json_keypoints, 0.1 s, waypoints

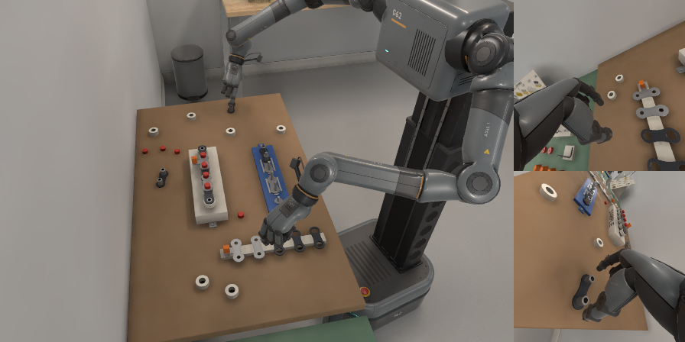R 429 -594 53, 22 -13 -97, 55 83 2, 54, tips 16 -2 124, 28 94 125, 6 44 75, -13 41 67. L 621 200 155, 0 0 -100, -99 -17 0, 30, tips 17 -14 124, 26 -78 125, 6 -44 75, -13 -40 67. Base. Camera 938 768 1012, -30 -66 -69, -90 43 -2
{"right": {"points": [401.8, -579.3, 169.2, 408.4, -625.2, 52.5, 449.1, -563.5, 54.0], "thumb": [16.5, -1.5, 123.9], "index": [27.9, 94.3, 125.3], "middle": [5.6, 43.6, 74.6], "ring": [-13.1, 40.5, 66.5]}, "left": {"points": [621.0, 200.1, 274.9, 596.6, 196.0, 154.9, 646.1, 204.4, 155.0], "thumb": [16.8, -14.4, 123.6], "index": [26.4, -78.2, 124.9], "middle": [5.6, -44.0, 75.1], "ring": [-13.1, -40.3, 66.9]}, "base": [0.0, 0.0, 0.000]}

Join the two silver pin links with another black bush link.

{"right": {"points": [406.2, -579.8, 152.6, 413.2, -624.6, 35.8, 452.7, -564.1, 37.3], "thumb": [16.5, -1.0, 123.9], "index": [27.9, 93.1, 125.2], "middle": [5.6, 43.7, 74.5], "ring": [-13.4, 40.7, 66.0]}, "left": {"points": [621.8, 200.1, 274.4, 597.5, 196.0, 154.3, 646.8, 204.4, 154.4], "thumb": [16.7, -14.3, 123.6], "index": [26.5, -77.4, 125.1], "middle": [5.6, -44.0, 75.4], "ring": [-13.1, -40.3, 67.6]}}
